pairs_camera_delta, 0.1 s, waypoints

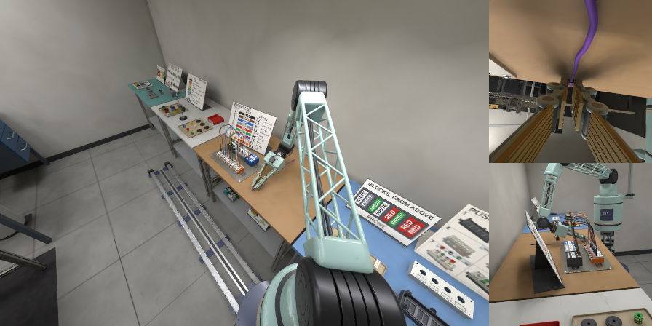R 72 144 1053, -63 76 -17, 72 48 -50, 8. Base. Head -20 44. Camera 861, 0 -72 -70

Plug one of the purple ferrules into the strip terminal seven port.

position x=-2 y=-6 z=-8 rotation rx=+0.2 ry=-0.1 rz=+0.0 grip=-8 | base forward=+0 left=+0 turn_left=+0.0 | head pan=+0.6 tilt=-0.2
